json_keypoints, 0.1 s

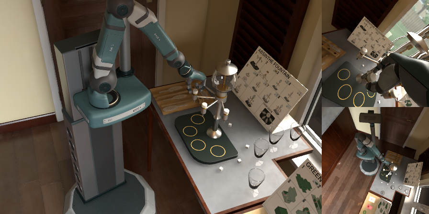R 186 410 299, 0 2 -100, 34 94 1, 21, tips 15 21 124, 16 72 125, 6 43 72. Base. Camera 1185 -515 1415, -60 43 -67, 56 83 4
{"arm": {"points": [186.1, 408.3, 418.7, 178.9, 390.7, 298.4, 192.8, 429.7, 299.0], "thumb": [15.3, 21.2, 124.2], "index": [15.5, 71.9, 125.2], "middle": [6.4, 43.2, 72.3]}, "base": [0.0, 0.0, 0.000]}

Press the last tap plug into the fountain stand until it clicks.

{"arm": {"points": [185.4, 407.1, 427.4, 178.3, 389.6, 307.1, 192.2, 428.4, 307.7], "thumb": [15.0, 21.4, 124.3], "index": [15.5, 72.3, 125.3], "middle": [6.4, 43.4, 72.8]}}
